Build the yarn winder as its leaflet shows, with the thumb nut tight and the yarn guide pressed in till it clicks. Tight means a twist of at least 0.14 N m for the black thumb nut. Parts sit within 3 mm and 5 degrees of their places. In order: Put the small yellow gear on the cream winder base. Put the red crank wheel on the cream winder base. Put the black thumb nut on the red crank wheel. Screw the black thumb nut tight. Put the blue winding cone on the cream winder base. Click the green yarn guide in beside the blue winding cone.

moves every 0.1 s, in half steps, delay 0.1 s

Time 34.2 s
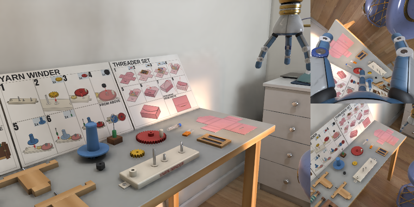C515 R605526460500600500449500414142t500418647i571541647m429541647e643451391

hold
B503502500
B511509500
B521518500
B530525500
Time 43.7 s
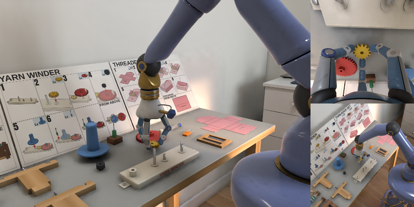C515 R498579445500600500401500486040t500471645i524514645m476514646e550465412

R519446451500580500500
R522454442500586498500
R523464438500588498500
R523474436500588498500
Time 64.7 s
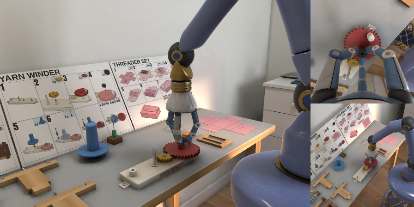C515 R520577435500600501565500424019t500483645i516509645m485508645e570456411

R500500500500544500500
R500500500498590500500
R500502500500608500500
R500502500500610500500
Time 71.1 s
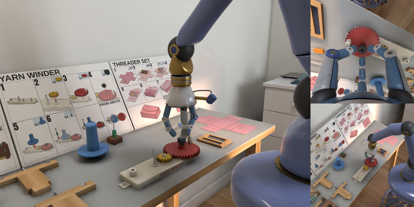C515 R520573435500600500434500425030t500477647i520512646m480512647e567455400

R500500500500380500500
R500500500500378500500
R500502500500378500500e499500504
R500508500500384500500
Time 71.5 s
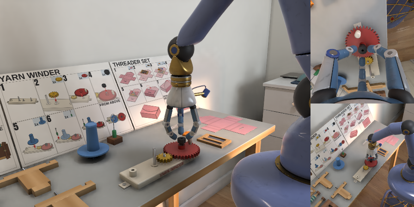C515 R520573435500600500529500404030t500477647i520512646m480512647e567455402

R500516498500406500500
R502520500500432500500
R500514500500464500500
hold
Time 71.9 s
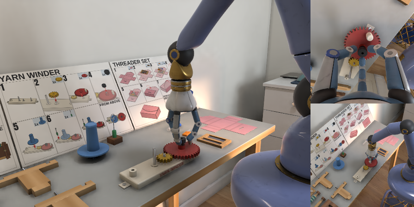C515 R520577435500600500565500424030t500477647i520512646m480512647e566456404

hold
R502500500500500500500
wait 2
Rt500503500i498499500m503499500
Rt500505500i496498500m505498500
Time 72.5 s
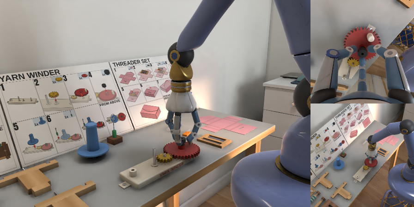C515 R520577435500600500566500424028t500479647i519511646m481511647e566456404

Rt500505500
Rt500504500i496498500m504497500
Rt500503499i497498499m503498499
Rt500509496i489493494m512493494
Rt500515492i482489489m519489488
Rt500515492i481489489m520488488
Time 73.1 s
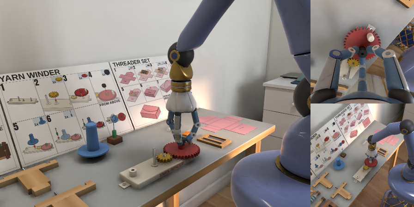C515 R520577435500600500565500424020t500483646i516510646m485509647e566456404

R500498500500508500500t500515492i480489489m519488488
R500498500500544500500t500515492i481488488m519488488
R500498500500584500500
R500498500500606500500
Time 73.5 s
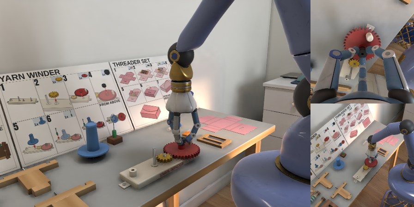C515 R520577435500600500547500412019t500483646i516509646m486510646e565456403

R500498500500610500500
R500498500500610500500
R500498500502608500500
R500498500500608500500
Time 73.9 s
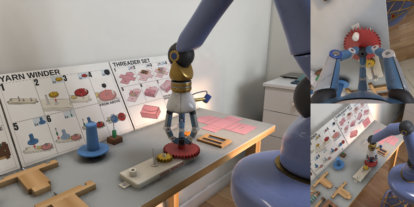C515 R520577435500600500459500409019t500483646i516509646m486510646e564456401

R500498500500610500500
R500498500500608500500t500516492i480490488m517486488
R500498500500608500500
R500498500500610500500
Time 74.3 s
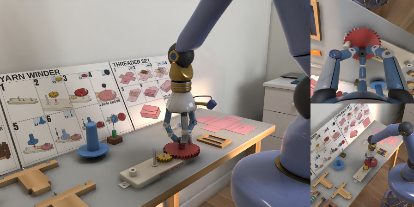C515 R520577435500600500410500457019t500483646i516509646m486509646e562456399

R500498500500610500500
R500498500500608500500
R498498500500608500500e489502481
R498496500502608500500
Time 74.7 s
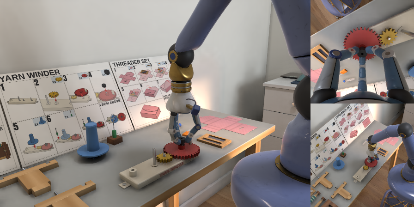C515 R520577435500600499411501546019t500483646i516509645m485509646e560457396

R498496500502608502500
R500498502500610502500
R500496502500610502500
R498496502502608500500
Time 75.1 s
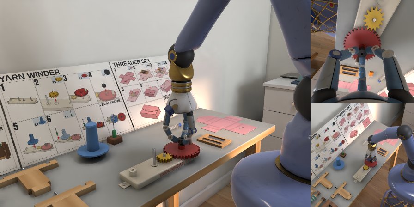C515 R520577435500600500472500596019t500482646i515509645m485508646e558457393

R498496500502608500500
R498496500500608502500i482489489e484504476
R498496502500608502500
R498496502502610502500
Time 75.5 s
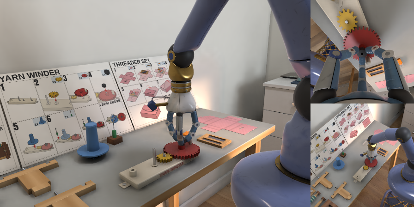C515 R520577435500600499550501587019t500483646i515509645m485509646e554458388

R498496502502610500500
R498496502502608502500
R498496502502608502500
R498496502502608502500
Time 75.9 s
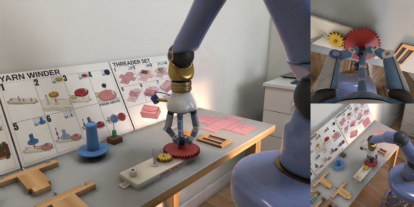C515 R520577435500600500597500523019t500483646i515509645m484509646e550460383

R498496502500610500500
R498496502500610500500
R498496502502608502500
R498496502502608502500e466532456
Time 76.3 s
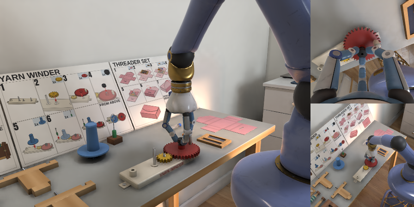C515 R520577435500600500589500454019t500483646i515510646m485509646e544465375

R500496502500602500500
R498496502500564500500i483487489
hold
R500496502500504500500
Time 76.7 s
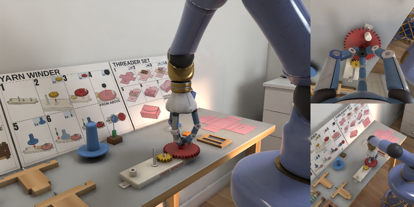C515 R520577435500600500549500413019t500483646i516509646m485510646e539470370

hold
hold
R500494502t500512494i486490492m514489491
Rt500504498i495497497m505496497
R500492502t500499500i501500500m499500500
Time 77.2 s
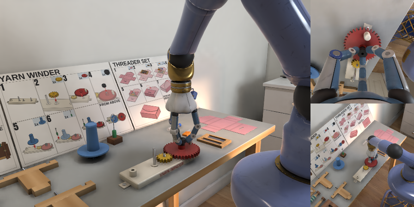C515 R520577435500600500548500412021t500483646i517510646m485510646e539470370

R500490502500490500500t500499500i501500500m499500500
R500482502500450500500t500498500i501500500m499500500
R500476500500406498500t500498500i501501500m499500500
R502484500500386498500t500496500i502501500m498501500
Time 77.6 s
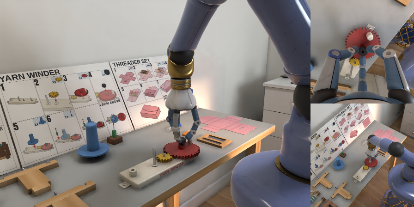C515 R520573435500600500582500443025t500480646i519511647m483511647e544465372

R500494502500382498500m497501500
R500500502500382498500t500497500
R500500500500384500500m498500500
R500500498498384500500
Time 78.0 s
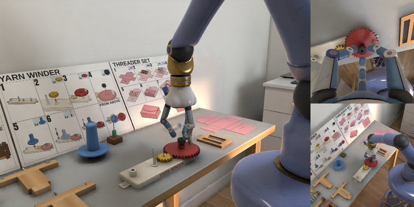C515 R520573435500600500596500527030t500477646i520511647m480512647e552460381

R500498500498382498500
R500498500500382498500
R500500500500382500500
R502500500498382500500
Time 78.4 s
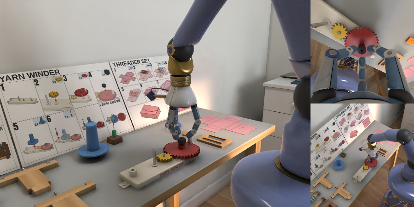C515 R520573435500600500540500592030t500477646i520511647m480511647e558457388

R500500500498382498500
R500500500500382498500
R500500500500382500500e510498513
R500500500498382500500
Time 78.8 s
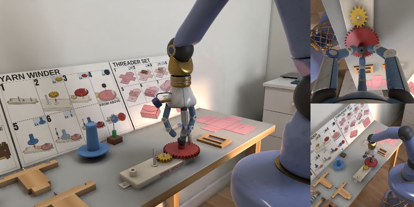C515 R520573435500600500465500594030t500477646i520511647m480511647e561456392

R500500500498384498500
R500500500500382498500
R500500500500382500500
R502500500498382500500
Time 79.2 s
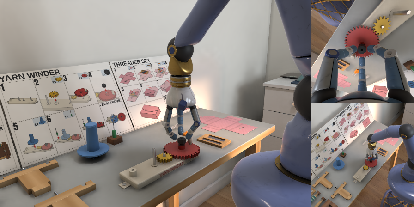C515 R520573435500600500403500522030t500477646i520511647m480511647e563455395

R502498500498382500500
R500498500500382500500
R500500500500382500500
R500500500500382500500e501500504
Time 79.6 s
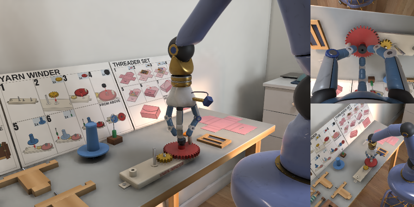C515 R520573435500600500414500448030t500477646i520511647m480511647e565455398

R500500500500382500500
R500500498500382500500
R500500500500382500500
R500504500500382500500
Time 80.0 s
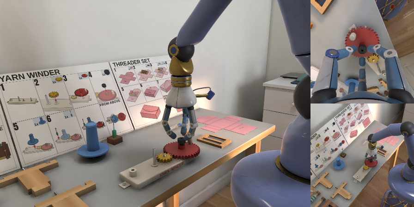C515 R520573435500600500485500401030t500477646i520511647m480511647e566455399

R500508500500386500500
R500516500500406500500
R500520500500432500500
R500514500500464500500
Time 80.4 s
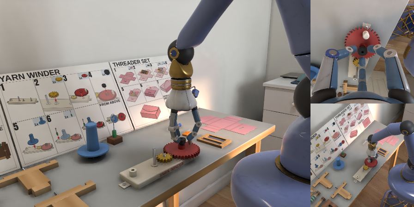C515 R520577435500600500555500417030t500477646i520511647m480511647e565456402

hold
hold
hold
Rt500502500i497499500m502499500
Rt500504500i495498500m504498500
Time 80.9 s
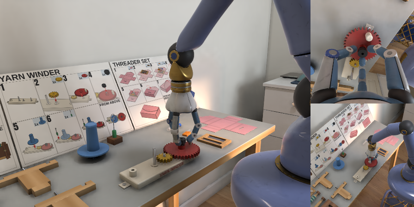C515 R520577435500600500557500417030t500477646i520511647m480511647e565456403

Rt500504500m504498500
Rt500504500i499500500m504497500
Rt500499500i498499499m501499499
Rt500504498i492495496m507496496
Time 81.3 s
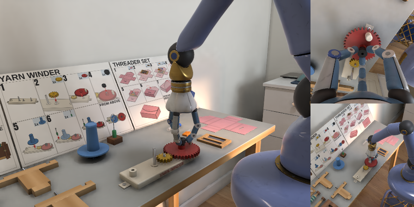C515 R520577435500600500556500417020t500482645i516509646m484509646e565456402

Rt500508496i486492493m512493493
Rt500506497i489494494m510495495
R500500500500506500500t500507497i487493494m511494495
R498498500500542500500t500508496i486492492m513492493
R498498500500582500500t500509496i485491492m514492492
R500498502502602500500t500510496i483491491m514491492
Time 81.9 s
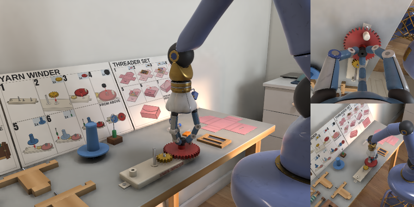C515 R520577435500600500520500402020t500482645i517509646m485509646e564456402

R500498502502606500500t500512495i481490490m516489491
R500498502500606500500t500513494i479489488m518488489
R500498502500606500500t500514493i478489487m518487488
R500498500500606500500e490502483
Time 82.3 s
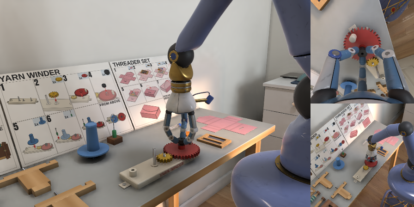C515 R520577435500600500444500417019t500483645i516509646m486509646e563456400

R500498500500606500500
R500498500502606500500
R500498502502604500500
R500498502500604502500
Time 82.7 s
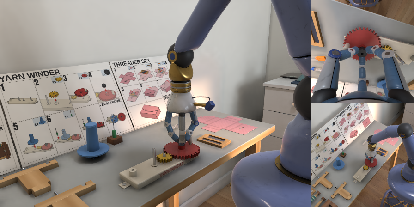C515 R520577435501600500404501471019t500483645i516509646m485509646e561456397

R500498502500606502500
R500498502500606500500
R500498500500606500500
R500498500502604500500e487504480
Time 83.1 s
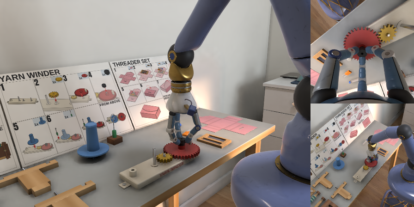C515 R520577435500600499412500547019t500482646i515509646m485508646e559457394

R500498502502604500500
R498498502500606502500
R500498502500606502500
R500498500502604500500
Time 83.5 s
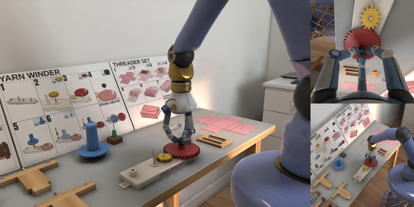C515 R520577435500600499481501598019t500482646i515508646m485508646e556458390

R500498500502604500500e482508472
R500498500502606502500
R498496500500606502500
R498496502500604502500t500515492i481489488
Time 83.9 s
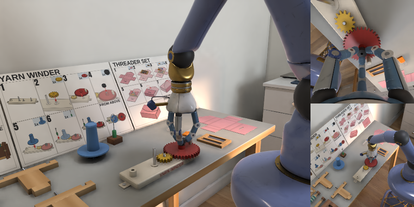C515 R520577435500600500548500588019t500482646i515509646m485508646e552460385

R498498500502604500500e473516465
R498498500502604500500
R498496500502606502500
R498496502500606502500
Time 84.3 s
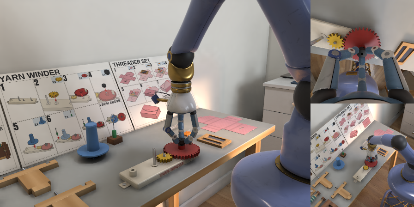C515 R520577435500600500596500529019t500483645i514509646m484508646e546463378

R498498502500600502500e466528462
R498496502500574500500
R498496500502548500500
R498496502500536500500
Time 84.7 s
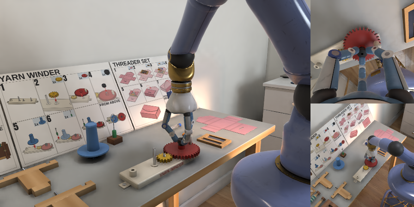C515 R520577435500600500595500470019t500483645i515509646m485509646e541468372

R498496502500532500500
R498496502500532500500
R498496502502532500500
R498498502500532502500
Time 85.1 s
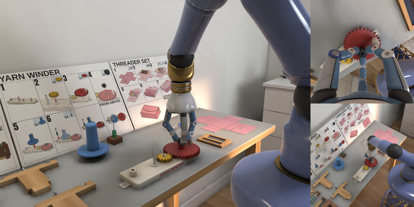C515 R520577435500600500587500450019t500483645i516508646m486511646e538471369

R500496502500530502500t500513493i479489487m517484488
R501496504500524500500
R501496504500516500500i477491487m515482488
R501496504500512500500
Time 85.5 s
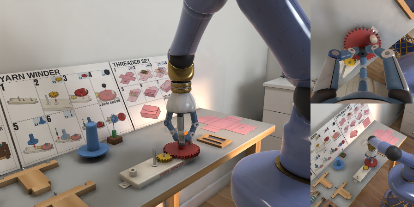C515 R520577435500600500576500436019t500483645i517507646m487511645e537472368

R501496504500510500500
R500500500500500500500
Ri476492487m515481488
hold
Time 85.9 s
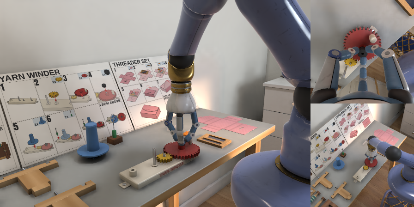C515 R520578435500600500575500434019t500483645i517507646m487511645e537472368

hold
Ri476493487m514481488
Rt500512494i479492488m515485489
R500498502t500506498i490497496m506493496
Rt500499500i500500501m500500501
R500496502i501500500m499500500
R500496500t500498500i501501500m499500500
R500488500t500498500i501501499m498500499
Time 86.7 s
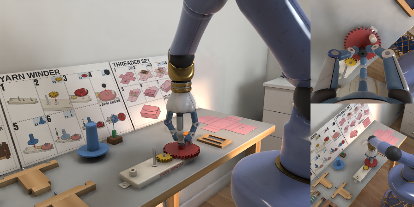C515 R520577435500600500575500434023t500481645i519508647m485513647e537472367

R500478500t500496500i503502499m497500499
R488468502500494500500t500490501i509506500m489504500
R470460500500488500500t500489501i509507500m489504501
R446460502500478500500i506505500m491503501
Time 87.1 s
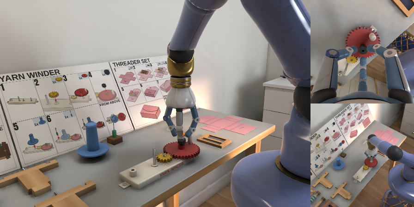C515 R517570435499600500578500437041t500472646i526513647m477515646e539471366

R428464502500468498500
R416470504498464498500t500498500i501501500
R412474504498462500500
R412476504500462502500
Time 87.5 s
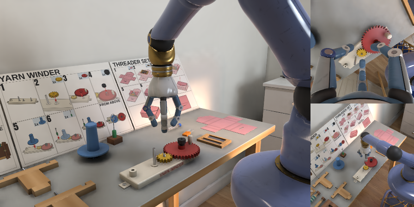C515 R500563436501600500591499459048t500468646i528516647m473516647e536473369

R409478503500462502500
R409482503498462500500
R410484505498462500500
R410486505498462502500
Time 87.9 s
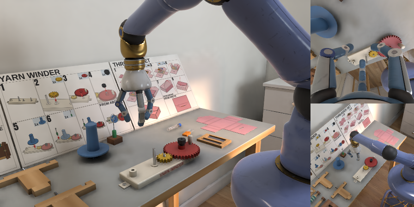C515 R481559437501600500599499486049t500467646i528516647m472516647e529478375

R410488505498462502500
R410492505498462502500
R412494504498462502500
R424500505498462502500
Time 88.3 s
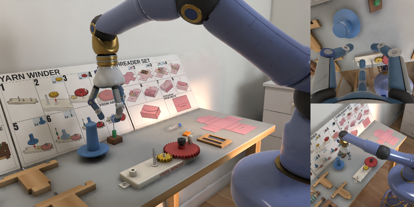C515 R461556438502600500599498514049t500467646i528516647m472516647e521487385

R438506503499462504500
R456510502499468504500
R472514502500476502500
R486512502500486502500
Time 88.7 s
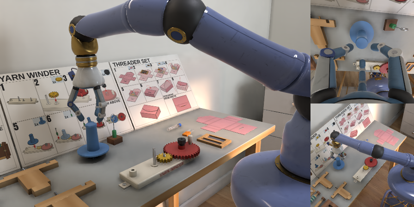C515 R452557439501600500594499535049t500467646i528516647m472516647e516495392

R496506501
R500502500
hold
hold
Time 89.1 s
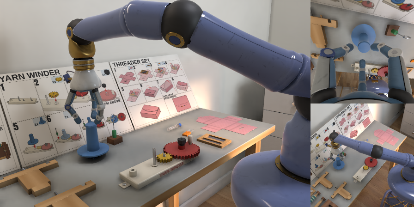C515 R450559439500600500592500539049t500467646i528516647m472516647e516495392

hold
R499504506
R497510510
R499522508e492514501
R501534504e491516495
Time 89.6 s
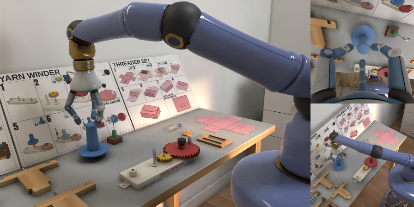C515 R450560441500600500592500539049t500467646i528516647m472516647e515497393

R500534500e493510495
R500530500e495508495
R500520500
R500512500
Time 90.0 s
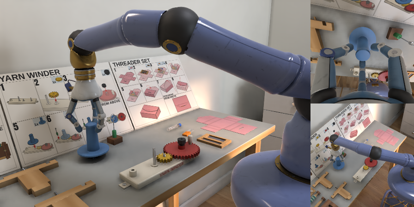C515 R450568441500600500592500539049t500467646i528516647m472516647e514499392

hold
hold
hold
Rt500505500i495498500m505497500
Rt500511500i490495500m509494500
